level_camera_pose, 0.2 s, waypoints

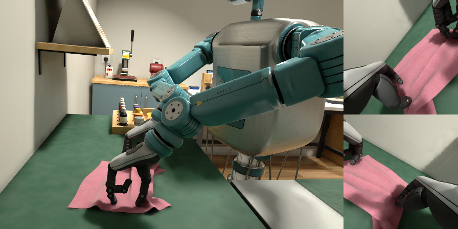R -72 316 700, 2 98 -20, -100 2 0, 0, tips 16 50 122, 16 65 125, 7 45 63. L -71 316 511, 0 100 -7, 100 0 1, 25, tips 15 -18 124, 15 -72 125, 7 -44 74. Base. Camera 1131, 2 22 97, 100 -9 0
R482579425502598480400502500000t500500500i500500500m500500500 L482579378500600493600500501025t500500500i500500500m500500500 B500500500

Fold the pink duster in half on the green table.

Rt501512494i502484495m500499501 L482579378499600493600501501025t500499500i500496500
